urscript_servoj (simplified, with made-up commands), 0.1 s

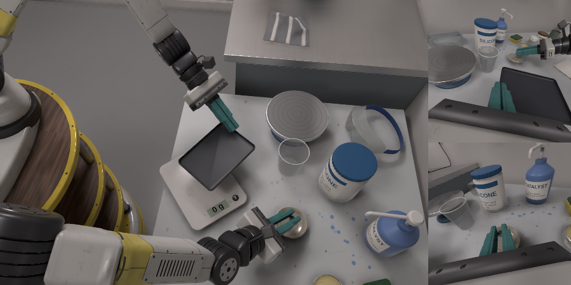R joints 11 65 12 79 98 26 35, 858 -20 59, 64 58 -51, 67 -74 0, 12. L joints 33 41 14 116 104 31 18, 685 197 111, 66 -48 -58, -59 -81 0, 2. Camera 730 -297 847, -10 51 -86, 99 14 -3
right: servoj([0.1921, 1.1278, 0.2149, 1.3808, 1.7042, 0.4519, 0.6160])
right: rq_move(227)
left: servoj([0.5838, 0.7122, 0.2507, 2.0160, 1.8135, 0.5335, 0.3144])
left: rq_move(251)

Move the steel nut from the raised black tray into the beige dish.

right: servoj([0.1924, 1.1516, 0.2169, 1.3700, 1.7384, 0.4416, 0.5738])
right: rq_move(255)
left: servoj([0.5845, 0.7123, 0.2510, 2.0160, 1.8118, 0.5342, 0.3166])
left: rq_move(255)
